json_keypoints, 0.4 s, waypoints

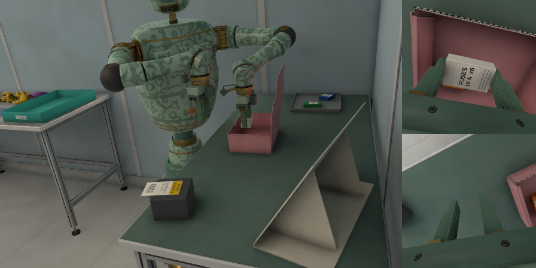R 424 -103 191, 0 -1 -100, -44 90 -1, 30. L 398 105 102, -2 1 -100, -63 77 2, 64. Base. Camera 1439 -661 595, -82 43 -38, 50 86 -12
{"right": {"points": [423.4, -101.0, 310.9, 434.5, -124.9, 191.2, 412.9, -80.2, 190.6]}, "left": {"points": [399.5, 104.2, 222.2, 371.2, 137.9, 103.0, 424.2, 73.1, 101.5]}, "base": [0.0, 0.0, 0.000]}

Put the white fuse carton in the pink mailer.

{"right": {"points": [423.3, -100.5, 311.0, 434.3, -124.4, 191.3, 412.7, -79.7, 190.7]}, "left": {"points": [407.2, 93.5, 153.4, 385.3, 119.5, 33.5, 428.1, 68.0, 33.2]}}
